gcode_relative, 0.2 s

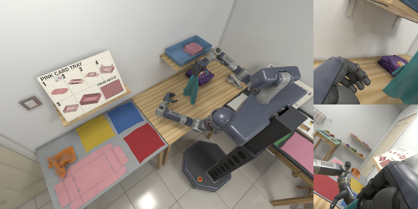R 498 -13 368, -9 58 -81, -8 81 58, 0, tips 14 39 126, 21 50 125, 4 50 126, -13 47 122, -28 49 109. L 515 150 171, -13 -86 -49, -96 23 -15, 36, tips 15 -21 124, 21 -73 125, 4 -72 125, -13 -73 122, -28 -75 109. Base. Camera -76 751 1225, 48 -33 -81, -55 -84 2

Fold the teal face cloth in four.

T1 G91 G1 X-1.9 Y3.9 Z1.2 A-0.4 B-0.5 C4.5 S0.0
T2 G91 G1 X3.4 Y-3.4 Z4.1 A-4.2 B3.4 C0.7 S36.7
